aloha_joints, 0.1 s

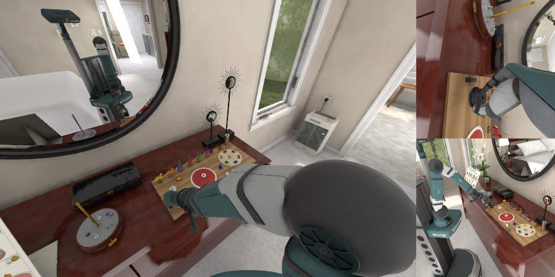R joints -44 4 141 -13 -47, 392 298 74, 54 -10 -84, 18 98 0, 19, tips 16 23 124, 15 70 126, 6 44 71. Torso joints 489. Base. Camera 27 173 675, 80 0 -60, 0 -100 0
[-0.765, 0.076, 2.463, -0.235, -0.827, 0.20, 0.016, 0.023, 0.124, 0.015, 0.070, 0.126, 0.006, 0.044, 0.071, 0.489, 0.000, 0.000, 0.000]

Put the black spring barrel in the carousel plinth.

[-0.880, 0.048, 2.408, -0.152, -0.827, 0.05, 0.016, 0.033, 0.123, 0.016, 0.059, 0.123, 0.006, 0.044, 0.068, 0.489, 0.000, 0.000, 0.000]
